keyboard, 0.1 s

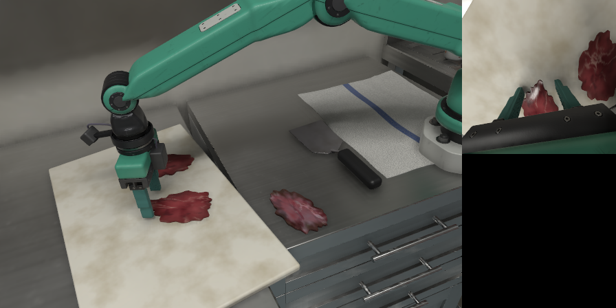R -192 475 517, 0 100 0, 3 0 100, 62. Camera 507, -5 60 80, 100 9 0

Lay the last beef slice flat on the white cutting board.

> d8 r11 e2
